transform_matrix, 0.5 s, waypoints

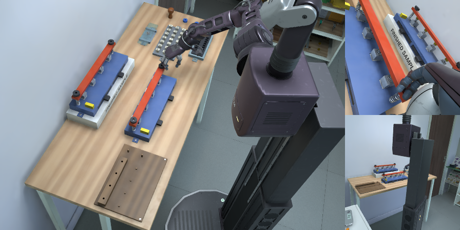R 257 -508 99, 1 0 -100, 98 20 1, 32, tips 12 15 105, 20 62 105, 4 58 103, -9 34 55, -18 33 50. Base. Camera 405 624 1284, -9 -59 -80, -100 5 8
matrix: -0.202 0.979 0.008 0.257 0.979 0.202 -0.001 -0.508 -0.003 0.007 -1.000 0.099; gripper: 0.032; thumb: 0.012 0.015 0.105; index: 0.020 0.062 0.105; middle: 0.004 0.058 0.103; ring: -0.009 0.034 0.055; little: -0.018 0.033 0.050
base: 0.000 0.000 0.000

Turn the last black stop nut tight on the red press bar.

matrix: -0.200 0.980 0.000 0.293 0.980 0.200 0.005 -0.495 0.005 0.001 -1.000 0.097; gripper: 0.036; thumb: 0.012 0.014 0.105; index: 0.020 0.064 0.105; middle: 0.005 0.064 0.105
base: 0.000 0.000 0.001
